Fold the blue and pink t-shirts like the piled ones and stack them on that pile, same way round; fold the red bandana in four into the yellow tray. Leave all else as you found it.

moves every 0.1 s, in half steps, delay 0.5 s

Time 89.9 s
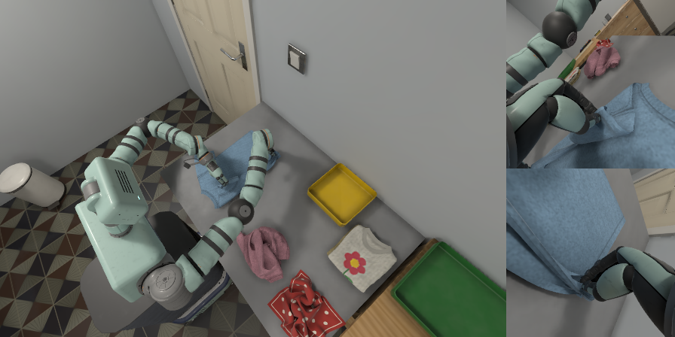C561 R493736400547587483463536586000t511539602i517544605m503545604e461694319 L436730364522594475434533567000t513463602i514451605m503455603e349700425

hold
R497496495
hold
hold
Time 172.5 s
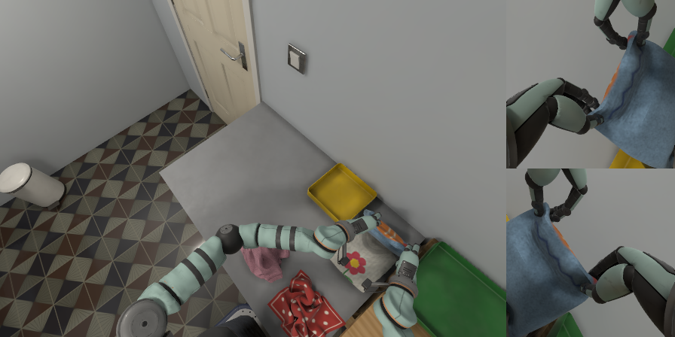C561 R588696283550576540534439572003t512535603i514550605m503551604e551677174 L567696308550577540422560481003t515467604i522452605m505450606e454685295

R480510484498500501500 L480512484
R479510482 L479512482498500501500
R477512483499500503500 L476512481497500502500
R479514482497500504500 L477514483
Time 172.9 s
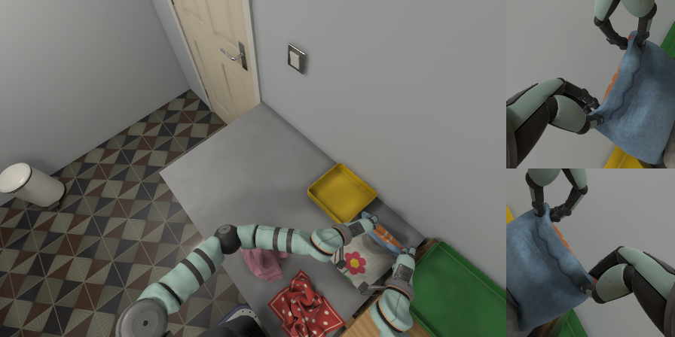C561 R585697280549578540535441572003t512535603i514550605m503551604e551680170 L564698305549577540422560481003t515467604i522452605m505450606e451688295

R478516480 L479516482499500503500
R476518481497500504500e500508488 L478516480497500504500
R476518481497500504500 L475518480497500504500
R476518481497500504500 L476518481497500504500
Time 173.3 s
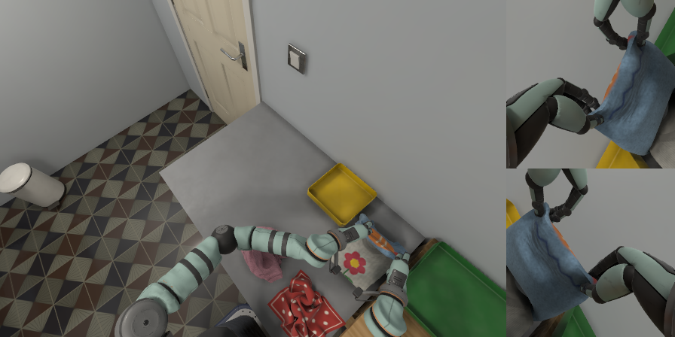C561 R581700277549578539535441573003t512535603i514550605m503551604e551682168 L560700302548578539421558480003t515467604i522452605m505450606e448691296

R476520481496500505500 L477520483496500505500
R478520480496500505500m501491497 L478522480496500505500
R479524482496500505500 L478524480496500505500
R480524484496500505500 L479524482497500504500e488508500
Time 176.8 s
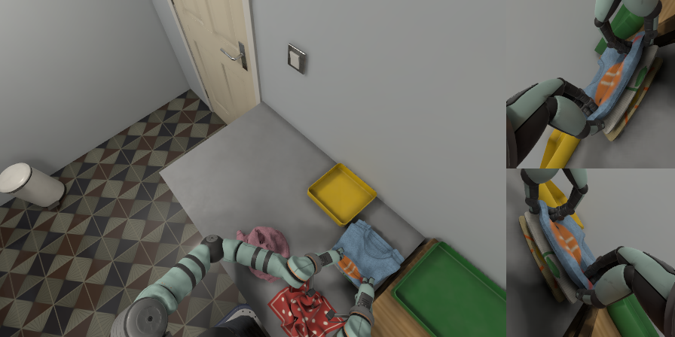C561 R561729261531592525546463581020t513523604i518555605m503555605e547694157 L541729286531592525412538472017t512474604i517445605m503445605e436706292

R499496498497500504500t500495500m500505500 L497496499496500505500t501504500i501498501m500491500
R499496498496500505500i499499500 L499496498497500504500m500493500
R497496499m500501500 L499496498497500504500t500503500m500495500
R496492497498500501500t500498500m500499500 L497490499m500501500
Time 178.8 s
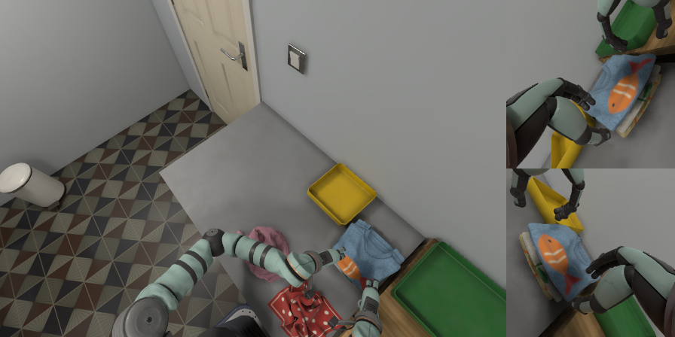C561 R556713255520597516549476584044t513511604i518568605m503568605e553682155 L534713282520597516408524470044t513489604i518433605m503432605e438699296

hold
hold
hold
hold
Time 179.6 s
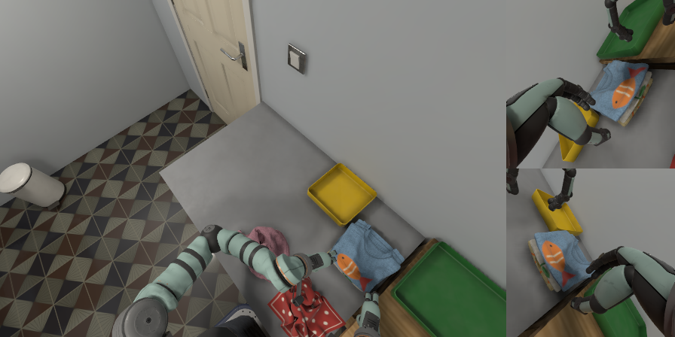C561 R550703248516598513550480584044t513511604i518568605m503568605e555676152 L525703279516598513407520469044t513489604i518433605m503432605e438697298

R519498514501504497500i500499500m500499500 L517498518502502499500i500501500m500501500
R542500530500506496500t500501500m500498500 L535498538503504498500m500500501
R550502536501506493500t500504500i500497500m500499500 L540500547503506498500t500495500i500503500m500501500
R550504536501508493500t500502500i500498500m500498500 L539502545504506495500t500498500i500502500m500502500
R547504531501508493500t500504500i500498500m500499500 L537502541504504495500t500496500i500502500
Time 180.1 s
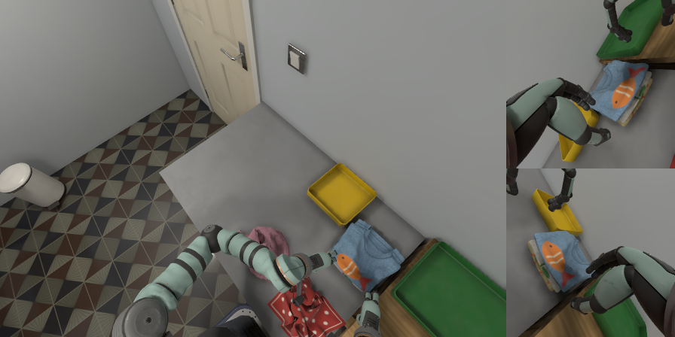C561 R550702248516598513550480584044t513511604i518568605m503568605e555676152 L525703279516598513407520469044t513489604i518433605m503432605e438697298

R543504529502508492500t500501500m500498500 L534504541505504497500t499500500m500502500
R542506530502506492500t500503500i500498500m500499500 L532506537505506497500t499500500
R541508528502506492500t500500501i500499500m500498500 L532506537504506495500t500501500m500500501
R540508526502508492500t500503500i500498500m500499500 L531508535504506495500t501500500m500501500
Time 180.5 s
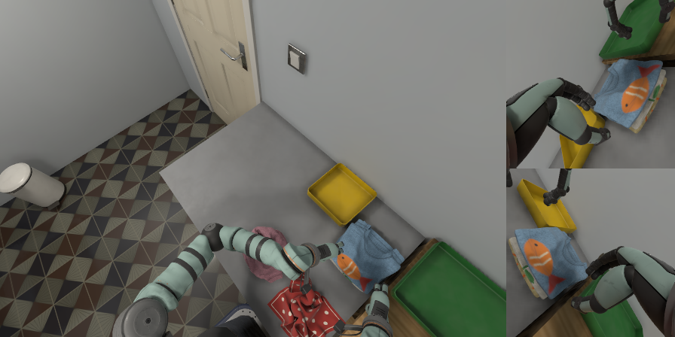C561 R561703255521597512554478582040t513514604i517566605m503567605e555677158 L534703288518597515406522473040t513486604i518435605m503433605e440694299

R537508525502508492500t500499500i500499500m500499500 L529510532505506497500
R534510525502508495500t500500499 L527510528505506497500t500495499i500503499m500502499
R530512522502508495500i500499500m500498500e491498530 L524510528504504495500t500498500i500502500m500502500
R530512520502506492500t500505500i500498500m500499500 L524512528504504495500t500497500i500503500
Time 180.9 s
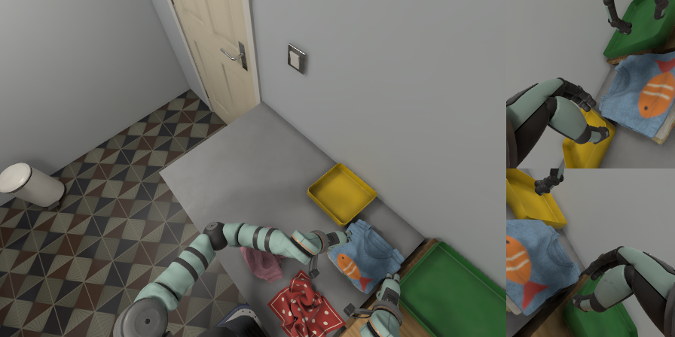C561 R570705261526596512556475579037t513515604i517564605m503565605e554677163 L541705296520596517406524477038t512486604i518435605m503435605e441692299

R529510518502506492500t500501500i500499500m500499500 L523512526505506497500t500500501i500501500m500502500
R525512516501508493500t500502500i500499500 L520512523505506497500t500497500i500502500m500501500
R524512514501508493500t500506499i500496500m500497500 L518514520504506495500t500499500i500501500m500502500
R519512514502506492500t500500501i501500500m500501500 L517514518505506497500m500501500
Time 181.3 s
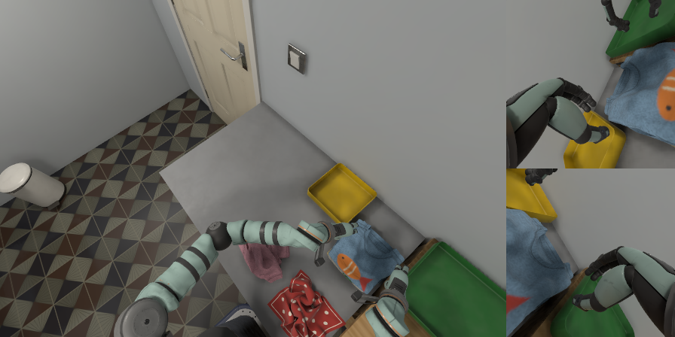C561 R580709267531594511560472575035t513516604i517563605m503564605e552678170 L549708304523595519405527482034t513483604i518437605m503436605e445690298

R516514512502506492500t500504500i500498500m500499500 L514514517505504497500
R517514509502506495500t500497500i500501500 L512516514503504498500
R514516508501504497500t500498500 L511518512503504498500
R513520507501502497500 L513522511
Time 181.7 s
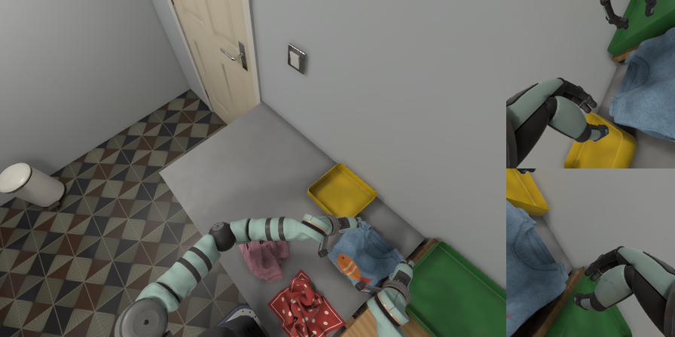C561 R586712271537593509562468571030t513519604i517561605m504562605e549679176 L554712309527594521405530488031t513482604i518439605m503438605e447689297

R512526505 L513528511
R512528505 L512532509
R511528503 L510532506
R508522502 L506524503
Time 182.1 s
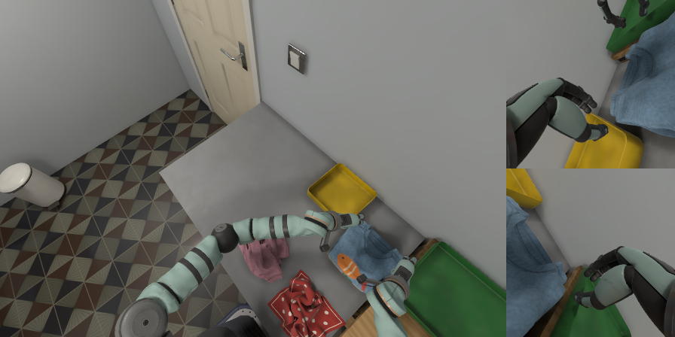C561 R590715274540591509564465569028t513520604i518560605m504562605e548680179 L557716313528593523405531491030t513482604i518439605m504439605e449688296

R504516503 L504516500
R499508503 L505508497
L505500493
R495498503 L503496489
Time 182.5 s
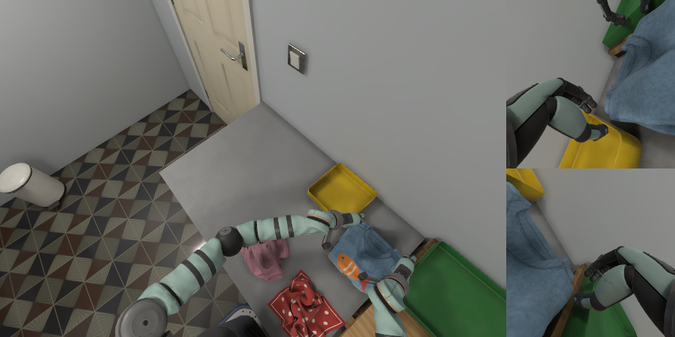C561 R593722275541591509564465568030t513518604i518561605m504561605e545682182 L561723315529593524405531492030t513482604i518439605m504439605e453688293

R492498507 L505496488
R490498508 L507496487
R488500507 L508496486
R488500507 L507498484
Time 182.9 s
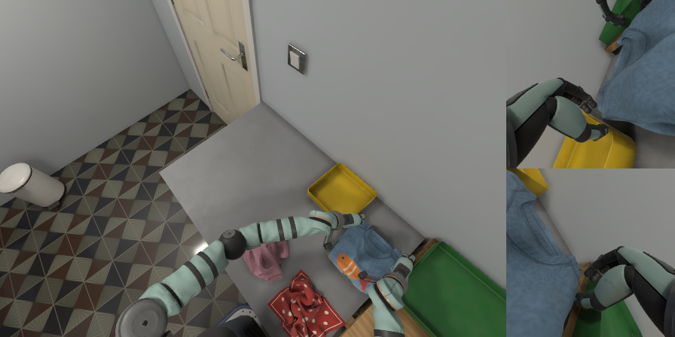C561 R594726276541591509564464568030t513518604i518561605m504561605e544683184 L563727316529593524405531492030t513482604i518439605m504439605e455689291

R489498509 L506498485
R489496509 L506496485
R490496506 L505496488
R492496502 L501496490
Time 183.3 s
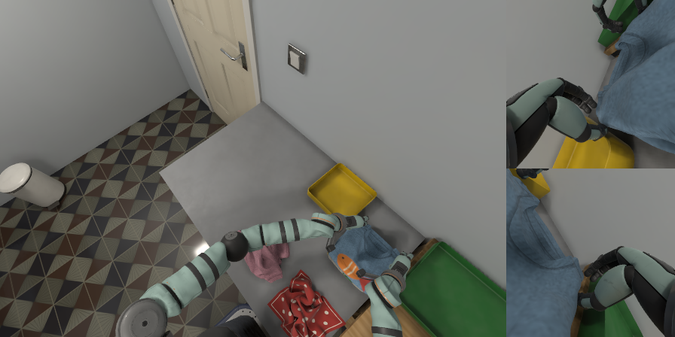C561 R593726278541591509564464568030t513518604i518561605m504561605e542683186 L565727313529593524405531492030t513482604i518439605m504439605e458688289

R494496501 L500494491
R495492498 L497490495
R498484497 L494484497
R499474494e508486498 L490474499
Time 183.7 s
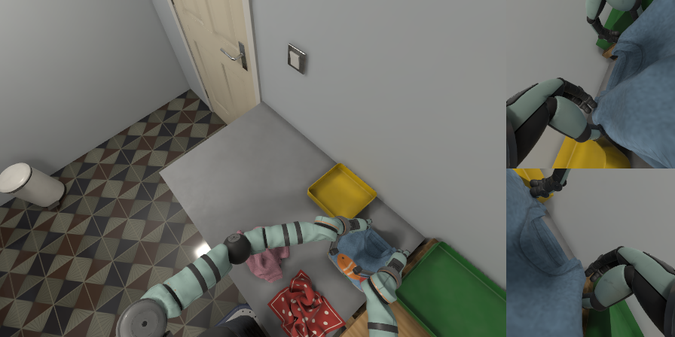C561 R591726280541591509564464568030t513518604i518561605m504561605e541683188 L567727311529593524405531492030t513482604i518439605m504439605e459688288

R498466492e510482494 L488464500
R497462490 L487460501
R496460489 L487460501
R494464490499500503500 L487464501498500501500
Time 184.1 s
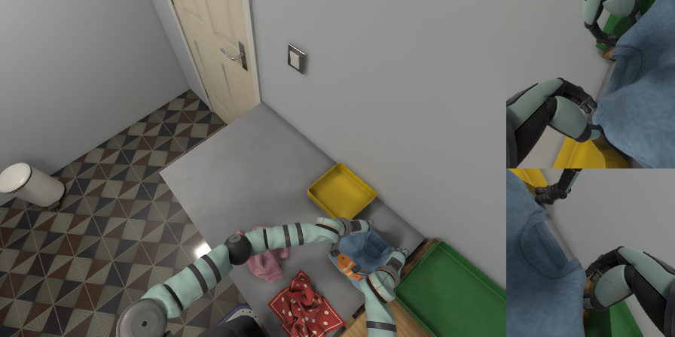C561 R590726281541591509564464568030t513518604i518561605m504561605e541683189 L567726310529593524405531492030t513482604i518439605m504439605e460688287

R494468490498500505500 L485466502497498502500e494484515
R491470491498498508500 L481470499496498505500
R485472490497496511500 L476472497493498508500
R479472487496496514500 L472472495491498509500
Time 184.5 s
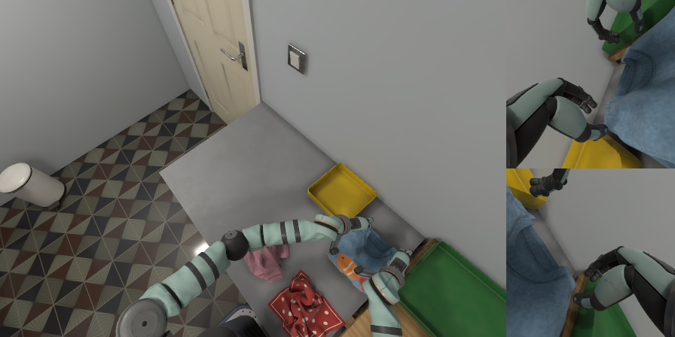C561 R590719279541591509564464568030t513518604i518561605m504561605e543680186 L565719311529593524405531492030t513482604i518439605m504439605e457687290

R473472485496496514500 L467472493491498509500
R470474482496496514500 L461474487491498509500
R464476481496496514500 L456476486491498509500
R460476481496496514500 L452476483491498509500
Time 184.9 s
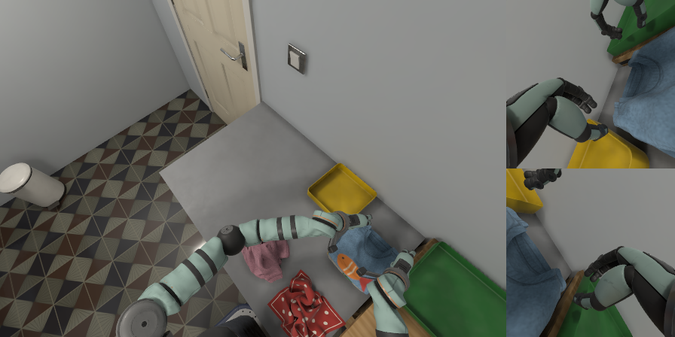C561 R589713278537593508565468570030t513518604i518561605m504561605e546678184 L562713311526594522405529490030t513482604i518439605m504439605e455685294

R456476479496496514500 L448476481491498509500
R451478477496496514500e509490488 L444478481491498509500
R446478477495498512500 L440478478491496509500
R441478476496498514500 L435478474491496509500
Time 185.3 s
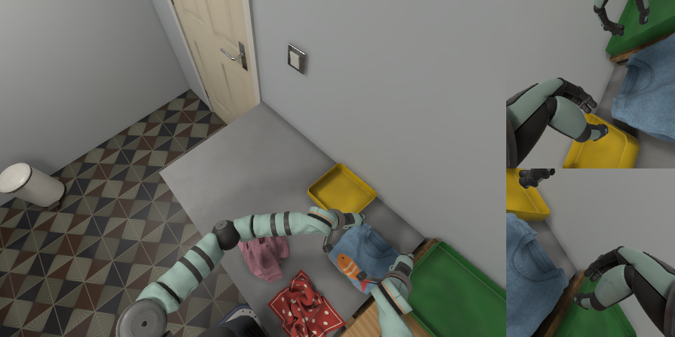C561 R582707274526596506565478573030t513518604i518561605m504561605e548676180 L553707309518597515403520487030t513482604i518439605m504439605e450683299

R439480472496496514500 L431478474491498509500
R434482472496496514500 L427482472491498512500
R430482473496496514500 L424482471491498512500
R429482471494496515500 L422482470491498509500
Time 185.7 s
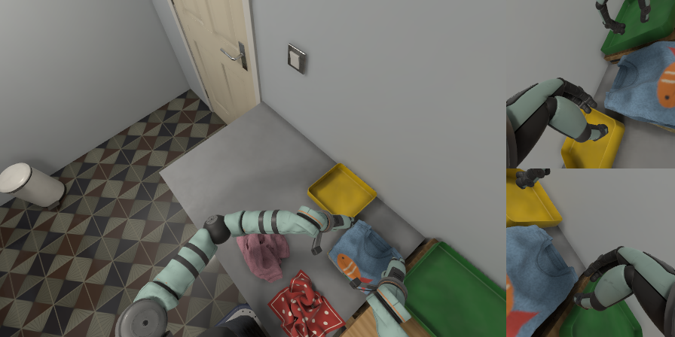C561 R573703270517598504565485575030t513518604i518561605m504561605e550675177 L542703305512599510402514484030t513482604i518439605m504439605e444683302

R432484472496496514500 L424486471491498509500
R456488483498498508500 L453490481
R484494493
hold
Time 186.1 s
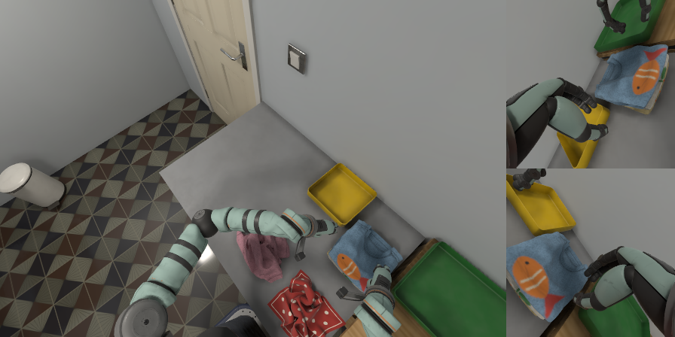C561 R558700265508600502564493577030t513518604i518561605m504561605e551674174 L527700299505600505402506481030t513482604i518439605m504439605e435682307

L501498497
L498496497498500501500
hold
B500502500
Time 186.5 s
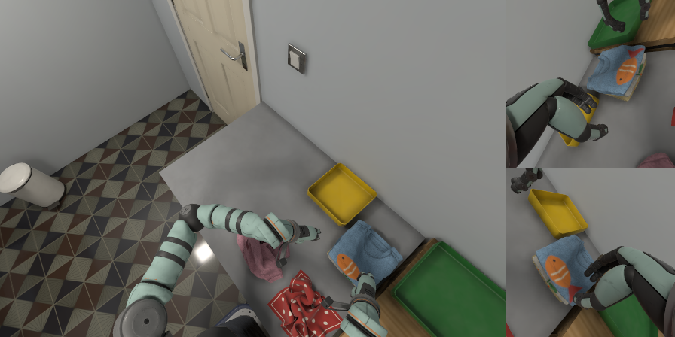C561 R547697260501600500562499578030t513518604i518561605m504561605e552673172 L514697295501600501402501480030t513482604i518439605m504439605e425679311

L499498498 B499508500
B499518500
B498528500
B497536500
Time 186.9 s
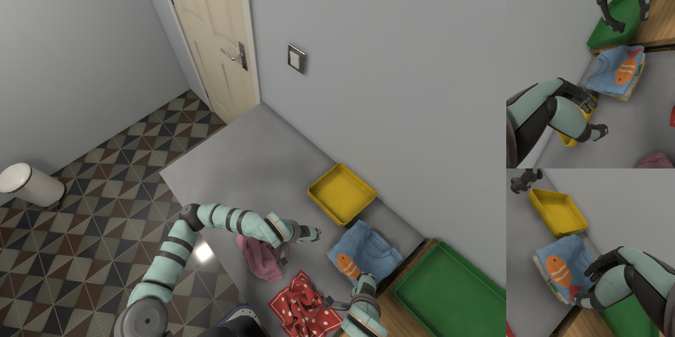C561 R547697260500600500562500578030t513518604i518561605m504561605e552673172 L514697295500600500402500480030t513482604i518439605m504439605e425679311

B496543500
B496551500
B496557500
B495561500
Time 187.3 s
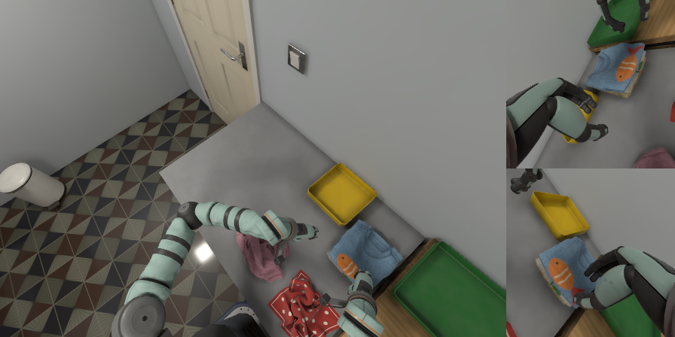C561 R543698265500600501562500578030t513518604i518561605m504561605e547673178 L510697299500600500402500480030t513482604i518439605m504439605e420679317

B495565500
B495567500
B495568500
B494568500
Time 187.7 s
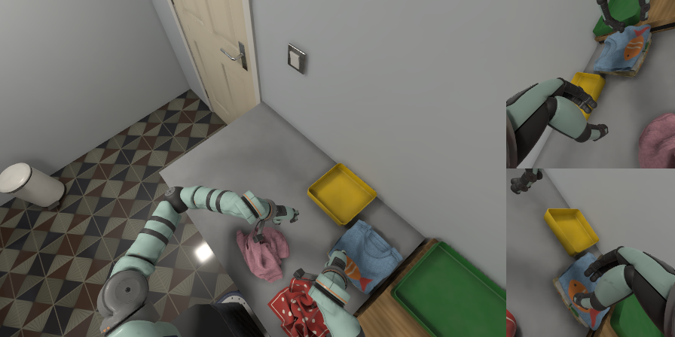C561 R527697281500600500562500578030t513518604i518561605m504561605e532673194 L495697315500600500402500480030t513482604i518439605m504439605e405679333

B494566500
B495562500
B496558500
B496553500
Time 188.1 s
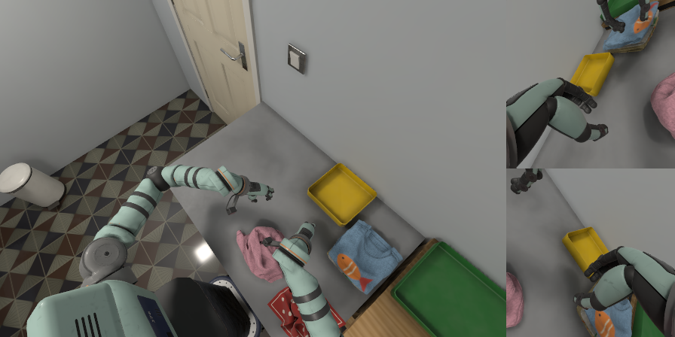C561 R507697303500600500562500578030t513518604i518561605m504561605e513673215 L475698338500600500402500480030t513482604i518439605m504439605e385679354

B496546500
B497539500
B498531500
R502498495 B498521500
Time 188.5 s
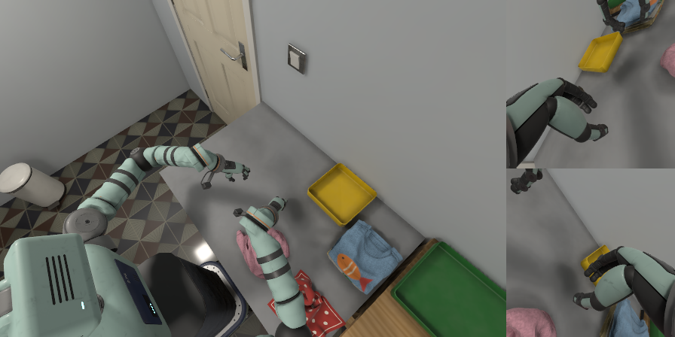C561 R490697321501600500562500578030t513518604i518561605m504561605e498673231 L457698356500600500402500480030t513482604i518439605m504439605e371679370

B499512500
hold
hold
hold
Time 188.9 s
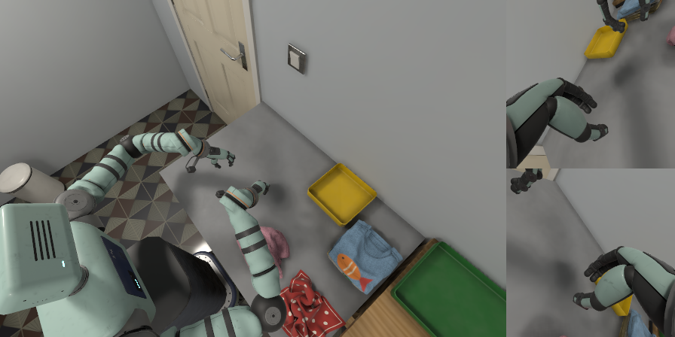C561 R476697337501600500563500578030t513518604i518561605m504561605e481673248 L443698371500600499402500480030t513482604i518439605m504439605e354679387

hold
hold
hold
hold
